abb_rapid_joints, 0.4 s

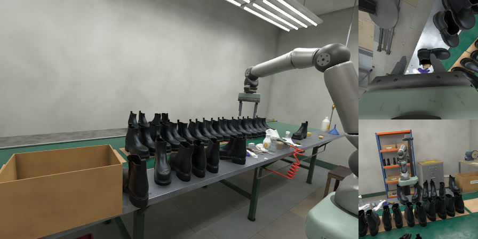R joints -21 20 -33 85 11 79 49, 549 -34 330, 0 1 -100, 88 47 0, 64. Torso joints 513. Base. Camera -43 859 451, 80 -58 -17, -58 -81 6
MoveAbsJ [-20.7,20.1,-33.0,84.7,11.3,78.7,49.2], vmax, fine, tool0;
g_MoveTo 64.1;
Set_torso [513.0];
Set_base [0.0,0.0,0.0];

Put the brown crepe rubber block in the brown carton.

MoveAbsJ [-10.5,35.5,-36.2,72.8,20.6,78.0,62.9], vmax, fine, tool0;
Set_base [0.0,0.2,0.0];
